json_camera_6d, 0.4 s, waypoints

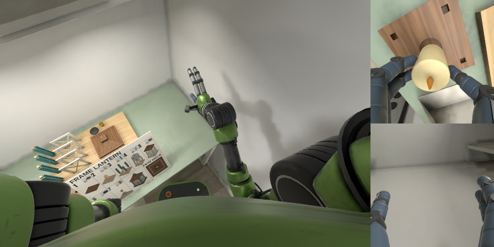R 32 -168 673, -39 -79 47, -3 -50 -87, 126, tips 0 -75 146, 12 74 147, -12 74 147. L -616 417 760, 0 43 90, -10 -90 43, 42, tips 0 29 145, 12 -30 147, -12 -30 147. Base. Head -8 64. Camera 977, 0 -44 -90
{"right": {"position": [0.032, -0.168, 0.673], "rotation": [-0.922, 0.347, -0.169, -0.028, -0.498, -0.867], "gripper": 0.126, "thumb": [0.000, -0.075, 0.146], "index": [0.012, 0.074, 0.147], "middle": [-0.012, 0.074, 0.147]}, "left": {"position": [-0.616, 0.417, 0.760], "rotation": [-0.995, 0.092, -0.039, -0.100, -0.896, 0.433], "gripper": 0.042, "thumb": [0.000, 0.029, 0.145], "index": [0.012, -0.030, 0.147], "middle": [-0.012, -0.030, 0.147]}, "base": [0.000, 0.000, 0.000], "head": [-0.138, 1.118]}

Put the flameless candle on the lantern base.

{"right": {"position": [0.032, -0.168, 0.673], "rotation": [-0.923, 0.346, -0.170, -0.027, -0.498, -0.867], "gripper": 0.126, "thumb": [0.000, -0.075, 0.146], "index": [0.012, 0.074, 0.147], "middle": [-0.012, 0.074, 0.147]}, "left": {"position": [-0.617, 0.422, 0.761], "rotation": [-0.995, 0.095, -0.042, -0.104, -0.894, 0.437], "gripper": 0.027, "thumb": [0.000, 0.015, 0.141], "index": [0.012, -0.017, 0.144], "middle": [-0.012, -0.017, 0.144]}, "base": [0.000, 0.000, 0.000], "head": [-0.139, 1.115]}
